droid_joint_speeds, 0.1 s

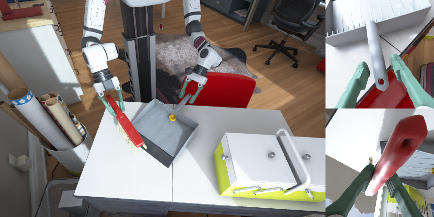R joints 6 26 110 25 -79 5, 483 -352 888, 58 5 -82, -10 100 -1, 21. L joints 28 -3 58 -145 66 -67, 508 -29 823, 25 -59 -77, -92 -38 0, 40. Torso joints 800. Camera 928 -413 1382, -56 34 -76, 49 87 3

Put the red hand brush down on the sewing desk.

[-0.44, -0.59, 0.53, -1.09, -0.14, 0.69, 1.00, -0.01, -0.01, 0.07, -0.03, 0.05, 0.04, 0.44, 0.000]
